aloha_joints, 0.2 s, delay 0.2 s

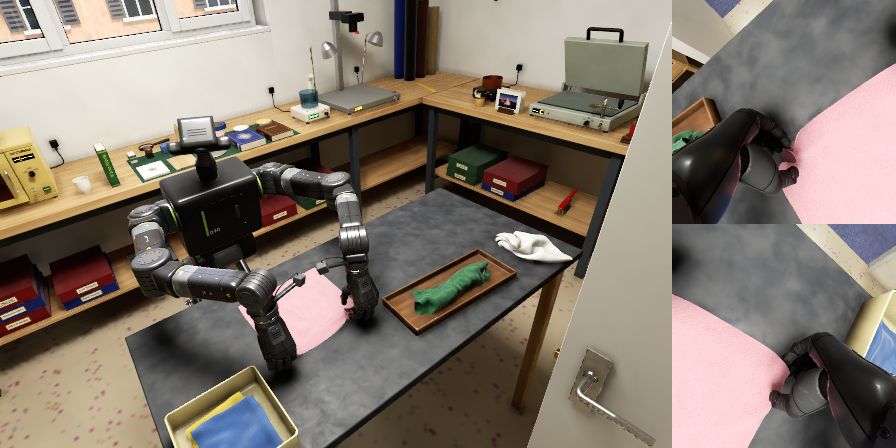R joints 106 12 -89 47 90 -88 36, 638 -94 28, -50 6 -86, 87 0 -50, 28, tips 15 25 124, 21 68 125, 4 68 125, -12 69 122, -27 71 109. L joints 109 16 -97 49 97 -85 34, 639 122 28, -50 -6 -86, -87 0 50, 29, tips 15 -25 124, 21 -69 125, 4 -68 125, -13 -69 122, -28 -71 109. Torso joints 177. Base. Camera 1300 -329 823, -70 46 -54, 59 81 -8
[1.897, 0.280, -1.685, 0.854, 1.699, -1.484, 0.601, 0.30, 0.015, -0.025, 0.124, 0.021, -0.069, 0.125, 0.004, -0.068, 0.125, -0.013, -0.069, 0.122, -0.028, -0.071, 0.109, 1.843, 0.218, -1.550, 0.819, 1.577, -1.540, 0.636, 0.30, 0.015, 0.025, 0.124, 0.021, 0.068, 0.125, 0.004, 0.068, 0.125, -0.012, 0.069, 0.122, -0.027, 0.071, 0.109, 0.177, 0.000, 0.000, 0.000]

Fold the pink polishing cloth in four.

[1.917, 0.290, -1.679, 0.870, 1.682, -1.472, 0.607, 0.30, 0.015, -0.025, 0.124, 0.021, -0.068, 0.125, 0.004, -0.069, 0.126, -0.013, -0.068, 0.121, -0.028, -0.071, 0.109, 1.862, 0.223, -1.545, 0.830, 1.559, -1.527, 0.640, 0.29, 0.015, 0.025, 0.125, 0.021, 0.068, 0.125, 0.004, 0.068, 0.125, -0.012, 0.069, 0.122, -0.027, 0.071, 0.109, 0.177, 0.000, 0.000, 0.000]
